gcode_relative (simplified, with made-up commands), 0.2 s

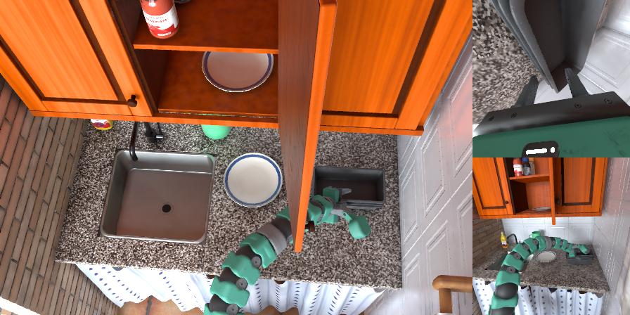R 648 -398 116, 48 -56 -68, 82 0 57, 55. Camera -39 -207 1844, 43 10 -90, 10 -99 -7

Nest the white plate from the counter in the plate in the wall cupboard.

G91 G1 X-11.3 Y19.7 Z16.1 A0.3 B-1.1 C0.0 S54.6
